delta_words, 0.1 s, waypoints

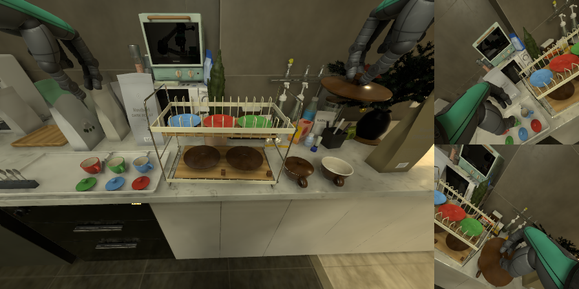R 251 48 277, 0 98 17, 0 -17 98, 9, tips 14 34 124, 24 56 125, 6 59 125, -10 43 55, -22 42 51. L -248 71 284, -1 98 17, 0 17 -98, 23, tips 15 -28 125, 23 -66 126, 6 -66 125, -10 -40 66, -21 -39 60. Base. Head 0 30. Camera 469, 0 59 81, 100 0 0

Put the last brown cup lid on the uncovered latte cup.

R left 1 tipaway 0 close 9t501516495i498493498m500491496r500499500l501499501 L left 1 down 1 away 1 tipaway 0t500500500m500499500r500500500l500500500 B502426500 E503504
